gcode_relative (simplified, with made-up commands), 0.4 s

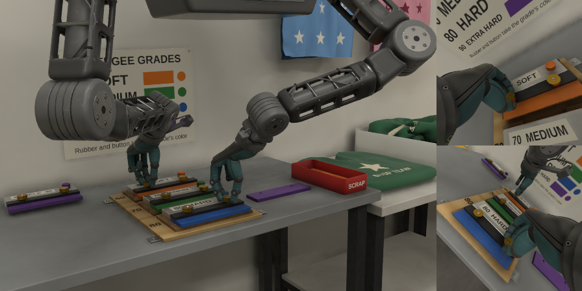R 50 -18 902, 0 1 -100, 98 20 0, 18, tips 15 30 124, 24 62 126, 6 64 126, -10 43 56. L 288 66 903, 0 -1 -100, -100 -8 0, 21, tips 15 -28 124, 24 -63 125, 7 -64 125, -10 -40 66. Base. Camera -773 578 1236, 80 -56 -21, -58 -82 -3

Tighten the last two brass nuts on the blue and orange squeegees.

T1 G91 G1 X0.6 Y0.5 Z-0.1 A-0.4 B0.5 C39.7 S30.4
T1 M100 (thumb) 0.5 -9.2 0.6
T1 M100 (index) -0.4 9.8 0.1
T1 M100 (middle) 0.1 7.5 0.5
T1 M100 (ring) 0.0 -1.6 3.8
T2 G91 G1 X0.9 Y-1.0 Z-1.0 A0.2 B0.0 C-39.5 S3.4
T2 M100 (thumb) 0.8 -7.7 -1.6
T2 M100 (index) -0.5 5.2 -1.4
T2 M100 (middle) 0.2 3.6 -0.8
T2 M100 (ring) 0.0 -0.3 -3.6
